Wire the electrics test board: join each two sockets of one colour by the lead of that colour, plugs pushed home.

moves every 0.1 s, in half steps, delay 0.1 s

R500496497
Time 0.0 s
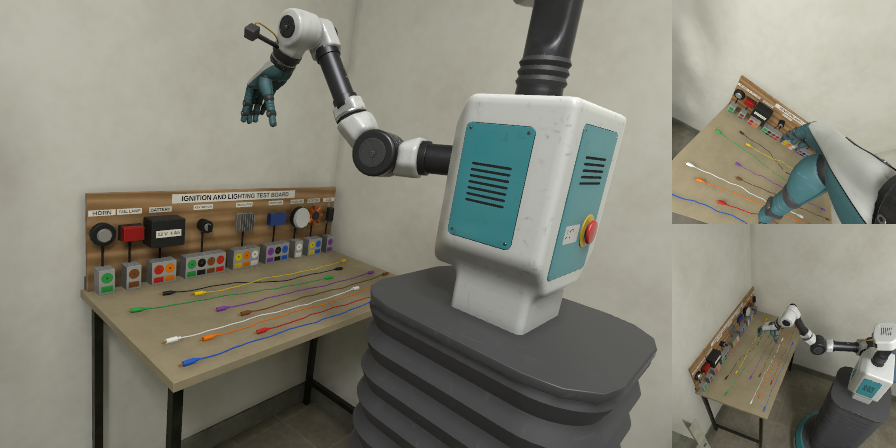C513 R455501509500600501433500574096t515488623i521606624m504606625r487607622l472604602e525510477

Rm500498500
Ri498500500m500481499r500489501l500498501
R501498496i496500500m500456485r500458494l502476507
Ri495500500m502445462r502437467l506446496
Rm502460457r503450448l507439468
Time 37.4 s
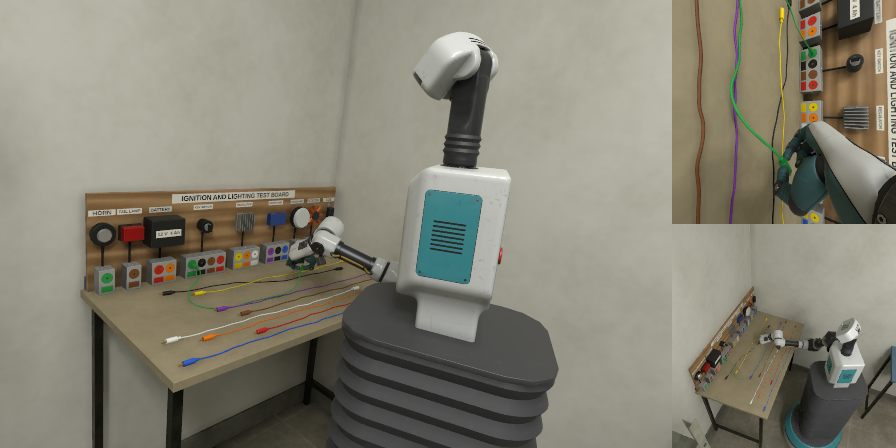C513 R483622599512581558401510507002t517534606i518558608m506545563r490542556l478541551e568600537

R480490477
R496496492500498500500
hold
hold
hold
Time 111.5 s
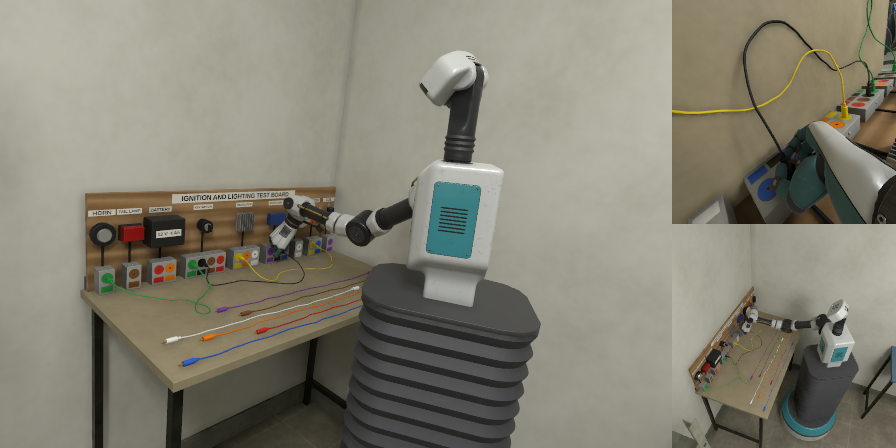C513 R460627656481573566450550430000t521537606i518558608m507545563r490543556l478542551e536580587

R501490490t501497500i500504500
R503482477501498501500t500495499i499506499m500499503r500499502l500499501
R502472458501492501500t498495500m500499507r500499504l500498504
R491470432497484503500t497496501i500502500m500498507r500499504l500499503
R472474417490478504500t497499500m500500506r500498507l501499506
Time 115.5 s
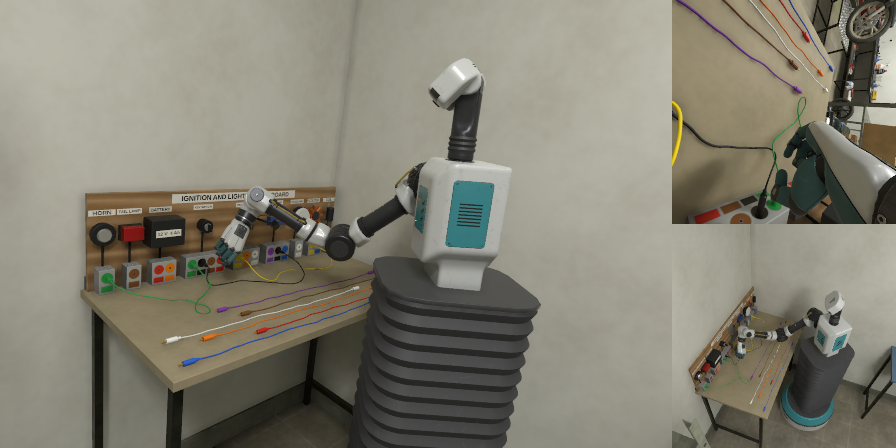C513 R421616583442580518515532406009t518530606i518564608m507543574r490540566l479539559e516588579

R516504457491482500500
R521508438488474500500
R523508429486468499500
R524510423485466497500
R525512420485466497500
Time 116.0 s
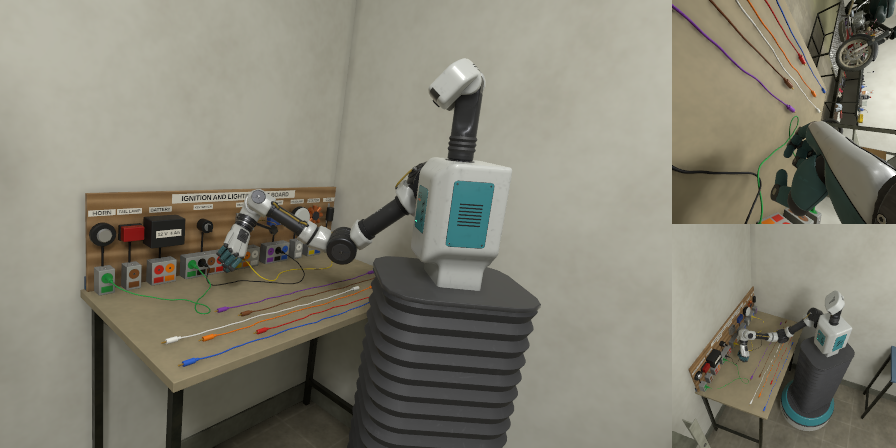C513 R425618567442581496536522409009t518530606i518564608m507543574r490540566l479539559e517590576

R525514420485466497500
R525516420484466495500
R522518420485466494500
R523522421485466494500
R522524427487468493500
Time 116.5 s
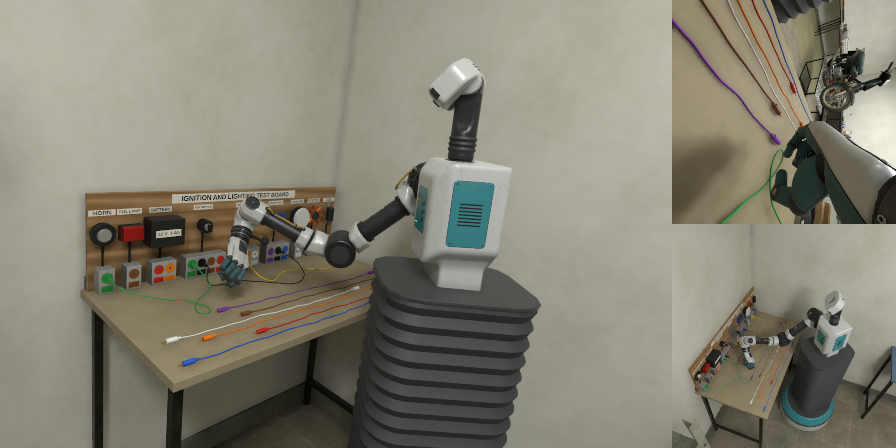C513 R431624546450581469562509422009t518530606i518564608m507543574r490540566l479539559e515590567

R520528432489472492500
R514528447492480493500
R512530464494486494500
R508518485496492497500
hold
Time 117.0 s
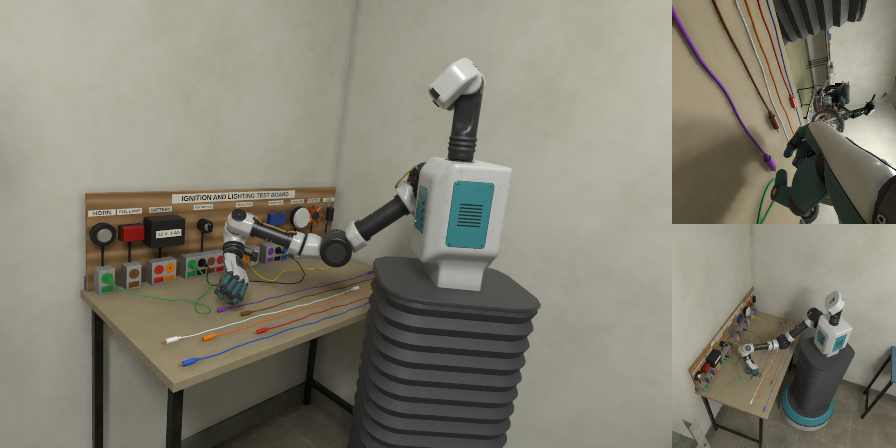C513 R435631534461581456575500434009t518530606i518564608m507543574r490540566l479539559e511587561

R502498499
hold
hold
R500512500
R498526501
R500530500
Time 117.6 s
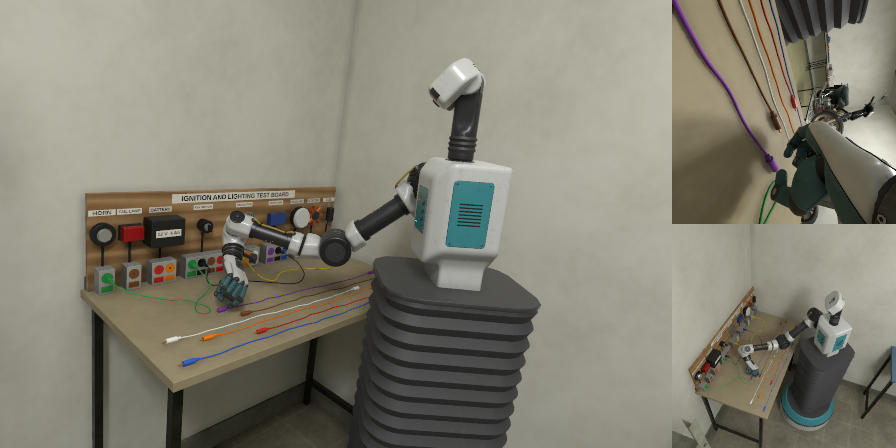C513 R435634534461581455575500434009t518530606i518564608m507543574r490540566l479539559e510586561

R499522498t500505500i500495500
R503514496
R504506495i500495500
R507504496i500495500
R504502500t500497500i500500501
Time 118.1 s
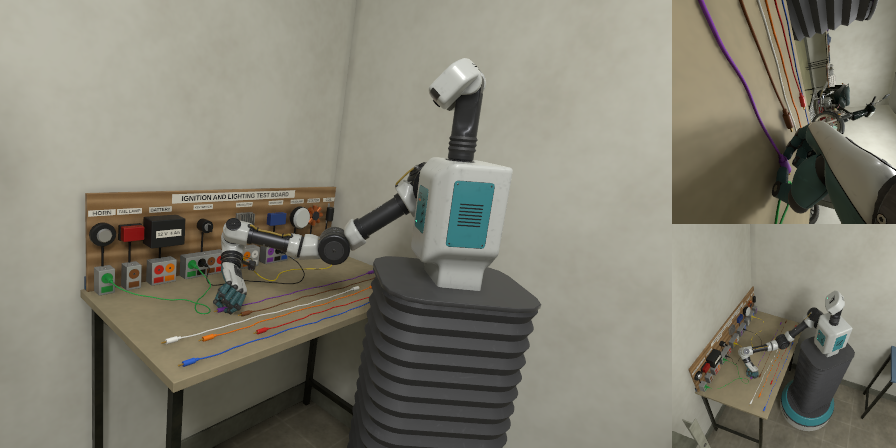C513 R434637534460580455575500434003t517534606i518560607m507543574r490540566l479539559e510586560

Rt501500499i501498499m500500499r500500499l500500499
Rt501505497i501495497m500500497r500500497l500500497
Rt501509496i501492496l501500497
R504500500m500500497r500500497
Rt501508496i501491496m500500497r500500497l501501498
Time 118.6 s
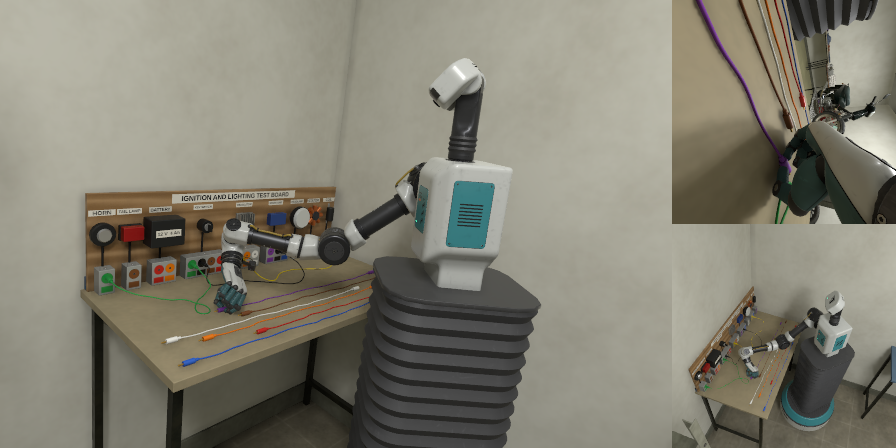C513 R434638534461580455575500434002t517534605i518558607m507543571r490540563l479539557e510586560

Rt501509496i502491496m500500497l500500498
R509494509m500500497r500500497l500500498
R520482523501504502500m500500497r500500497l500500498
R531466545502510504500
R540456565505516504500t501506497i500494497m500500497r500501498l500501498
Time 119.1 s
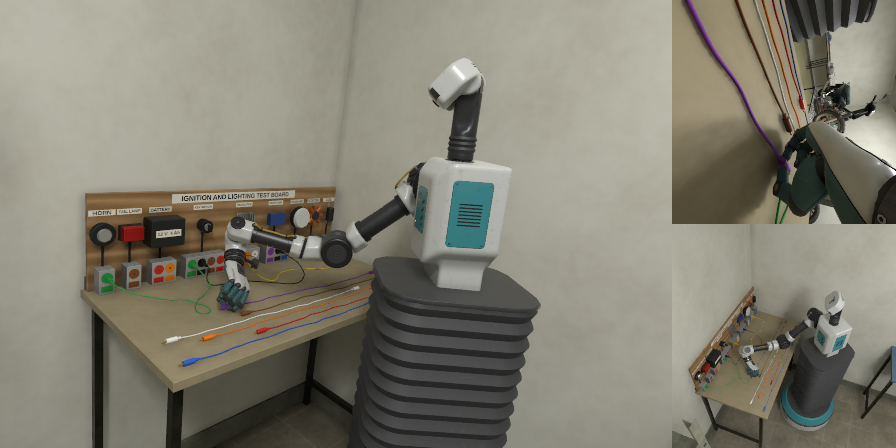C513 R437635539458580457573501431001t517534606i519558607m507543567r491540559l479540553e515591564

R541452580507524505500t501507497i500493497m500500497l500501498
R542452589508532507500t501508496i501492496r499501498
R537456589508536507500t501509495i502491495m500501498r499501499l500501499
R534464588510538506500
R528474585510538506500t501510495i502490495m500501499r500502499
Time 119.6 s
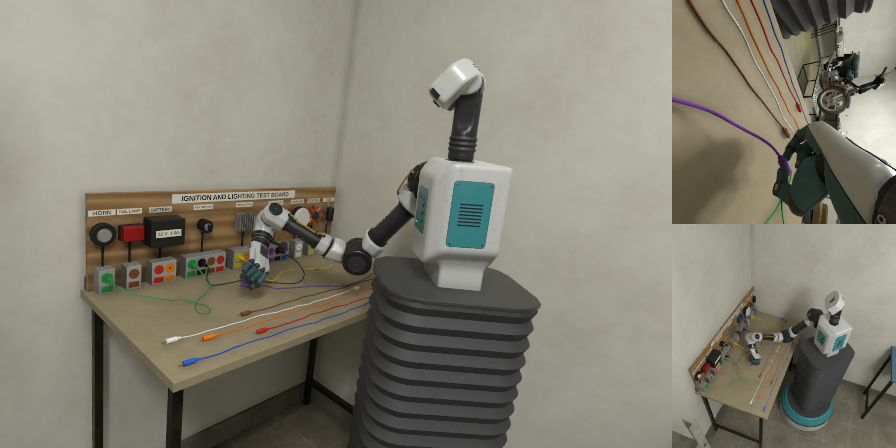C513 R446624562445580477551511415002t518534606i519558607m507544563r490541557l478542551e534598585

R524482582511536503500t501509496
R523486581511538503500t501506497i501494497m500501500
R521490580513538502500t501504498i500495498
R520492578513538502500
R517494577513538502500
